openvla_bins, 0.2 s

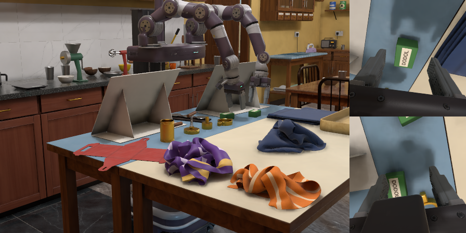R 308 -53 2045, 18 92 35, 65 15 -74, 72. L 433 -82 2133, -12 99 3, 81 12 -57, 72. Base. Camera 1256, -1 -98 -21

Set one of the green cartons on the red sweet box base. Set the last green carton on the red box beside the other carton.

99 135 128 130 134 130 195 119 148 122 128 128 128 195 128 128 128
